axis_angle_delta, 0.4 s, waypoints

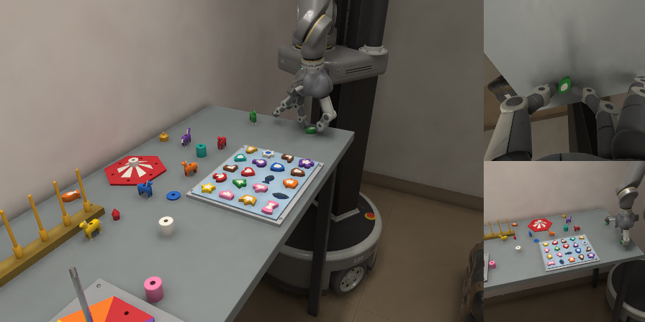R 242 245 828, -12 -3 -99, 21 -98 1, 26, tips 0 -26 176, 30 122 159, 0 23 178, -30 125 157. Base. Camera 910 1042 1278, -41 -77 -49, -88 48 -2

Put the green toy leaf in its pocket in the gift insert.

position: 0.4 0.3 0.2; rotation: 0.18 -0.06 0.98 1.8; gripper: 0.5; thumb: 0.0 0.4 0.0; index: 0.0 0.1 -0.2; middle: 0.0 -0.6 -0.1; ring: 0.0 -0.1 0.1
base: 0.0 0.0 0.0
